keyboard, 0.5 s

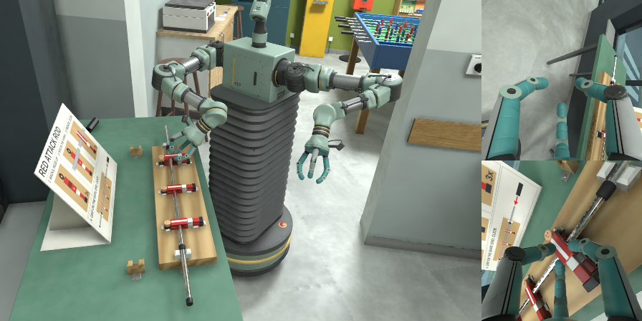R -216 798 1307, -68 71 -16, 70 70 16, 26, tips 0 -19 143, 21 8 145, -21 8 145. L 289 732 1094, -22 70 -68, -22 -72 -66, 49, tips 0 32 147, 28 -16 147, -28 -16 147. Base. Camera 1695, 3 53 85, 100 -6 0

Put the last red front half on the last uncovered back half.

R> f8 x15
